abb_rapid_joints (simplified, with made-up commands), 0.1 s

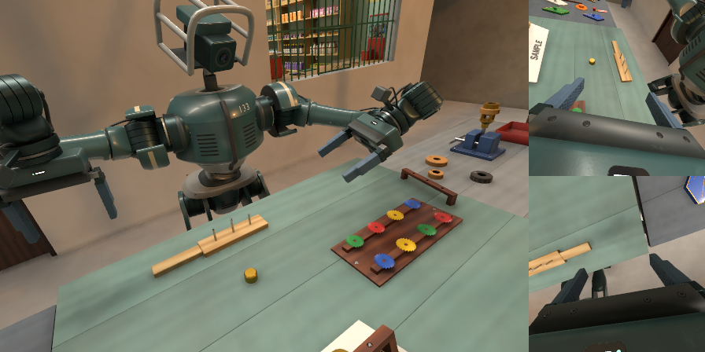R joints 121 75 -91 111 -71 113 -140, 358 -360 166, 1 0 -100, 0 -100 0, 110. L joints 71 51 -48 95 -48 86 -53, 436 139 168, -20 -84 -50, -98 22 3, 110. Torso joints 260. Base. Camera 833 -189 415, -82 33 -47, 42 90 -10
T_ROB_R: MoveAbsJ [121.1,74.5,-90.9,111.1,-71.1,113.4,-139.6], v10, fine, tool0;
T_ROB_R: g_MoveTo 110.0;
T_ROB_L: MoveAbsJ [70.8,50.7,-48.3,94.5,-47.9,85.5,-53.1], v10, fine, tool0;
T_ROB_L: g_MoveTo 110.0;
Set_torso [260.0];
Set_base [0.0,0.0,0.0];

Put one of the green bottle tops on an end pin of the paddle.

T_ROB_L: MoveAbsJ [80.0,43.1,-56.8,90.1,-59.5,92.6,-45.0], v400, fine, tool0;
Set_base [-0.2,-0.1,0.0];
